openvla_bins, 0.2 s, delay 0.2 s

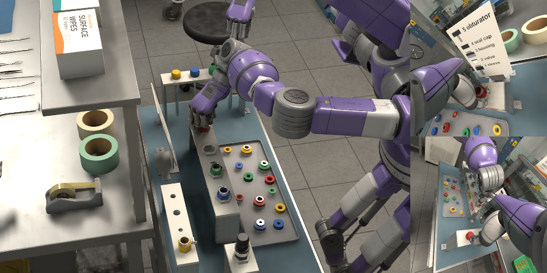R 105 -277 1772, -1 73 68, -39 62 -68, 40, tips 15 19 125, 24 74 125, 6 74 125, -10 40 66. L -7 -32 1714, -1 74 68, 75 -45 49, 23, tips 15 -20 124, 15 -73 126, 7 -44 68, -10 -41 61. Base. Camera 1268, 1 -74 -68

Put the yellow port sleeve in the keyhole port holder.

128 128 128 128 128 128 105 128 128 128 128 128 128 128 128 128 128 128 128 128 122 123 128 128 128 66 128 128 128 128 128 128 128 128 128 128 128 129 128 128 128
